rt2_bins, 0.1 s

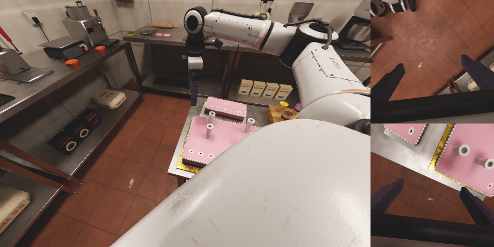R 487 -381 222, 0 0 -100, -80 60 0, 128. L 362 358 327, 0 1 -100, 0 100 1, 128. Base. Head -39 48. Camera 131 -50 558, 52 -42 -75, -63 -78 0

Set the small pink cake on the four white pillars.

0 128 128 128 128 128 128 0 128 128 128 128 128 128 0 135 128 119 128 128
